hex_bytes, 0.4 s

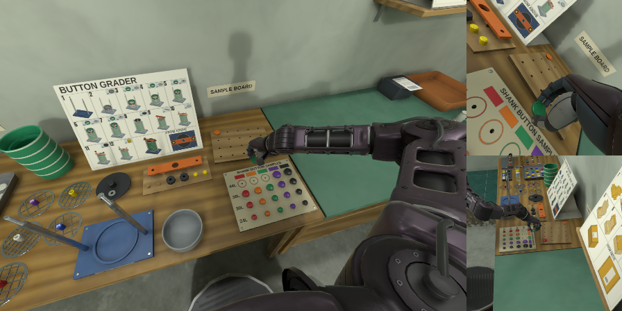R 78 530 414, 0 100 1, -52 -1 85, 22, tips 13 21 104, 20 56 105, 5 55 106, -8 34 49, -18 34 44. Base. Head -20 51. Camera 583, 0 78 63, 100 0 0

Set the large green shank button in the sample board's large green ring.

7E65628B480D8036CBE6D800800800800800800800800800800800800800800800800800800800800
